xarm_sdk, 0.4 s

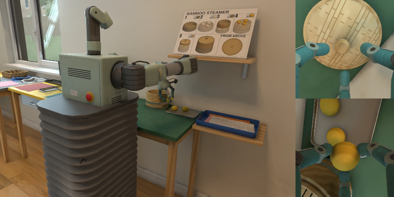R 575 -130 96, 31 -28 -91, -87 29 -39, 43, tips 0 -29 147, 25 15 147, -25 15 146. L 641 422 93, 0 0 -100, 51 86 0, 54, tips 0 35 147, 30 -17 146, -30 -18 147. Base. Camera -643 -717 484, 81 51 -28, 54 -84 3
right.set_servo_cartesian([574.6, -130.2, 96.1, -156.8, -9.0, -112.5])
right.set_gripper_position(254)
right.move_thumb(0.0, -29.1, 146.6)
right.move_index(25.3, 14.9, 146.9)
right.move_middle(-25.4, 14.5, 146.3)
left.set_servo_cartesian([641.1, 421.6, 93.5, -180.0, 0.2, 149.2])
left.set_gripper_position(324)
left.move_thumb(0.0, 35.2, 146.7)
left.move_index(29.9, -17.4, 146.0)
left.move_middle(-30.5, -17.8, 146.8)
base.move(0.0, 0.0, 0.0)

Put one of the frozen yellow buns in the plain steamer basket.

right.set_servo_cartesian([569.6, -74.3, 132.6, -161.9, -18.8, -98.1])
right.set_gripper_position(165)
right.move_thumb(0.0, -24.6, 145.2)
right.move_index(20.3, 9.9, 144.9)
right.move_middle(-20.7, 11.8, 144.7)
left.set_servo_cartesian([641.1, 421.4, 93.5, -180.1, 0.2, 149.2])
left.set_gripper_position(327)
left.move_thumb(0.0, 35.7, 146.6)
left.move_index(30.3, -17.5, 146.1)
left.move_middle(-30.9, -17.9, 146.2)
